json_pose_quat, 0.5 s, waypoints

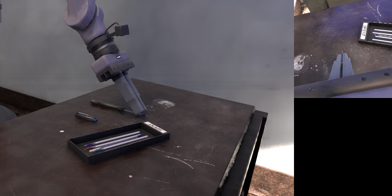R 644 79 20, 65 3 -76, 5 -100 0, 3. Camera 932 -522 259, -39 87 -30, 89 44 11
{"arm": {"position": [0.644, 0.079, 0.020], "rotation": [0.008, -0.937, -0.024, -0.347], "gripper": 0.003}}

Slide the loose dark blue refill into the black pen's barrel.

{"arm": {"position": [0.615, 0.078, 0.019], "rotation": [0.008, -0.938, -0.024, -0.346], "gripper": 0.004}}
